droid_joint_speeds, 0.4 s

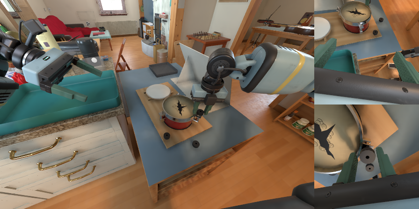R joints 132 49 -95 107 -83 90 71, 502 -235 119, 0 0 -100, -21 -98 0, 37. L joints 100 41 -35 94 -65 90 -46, 527 156 274, -6 -83 -56, -99 13 -10, 110. Torso joints 330. Base. Head -7 44. Camera 220 -11 454, 72 -9 -69, -13 -99 0

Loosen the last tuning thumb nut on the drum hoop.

[0.07, 0.00, -0.09, 0.00, 0.04, -0.06, 2.19, 0.66, 0.00, 0.00, 0.00, 0.00, 0.00, 0.00, 0.00, 0.00, -0.001, 0.000, 0.000, 0.000, 0.00, 0.00]
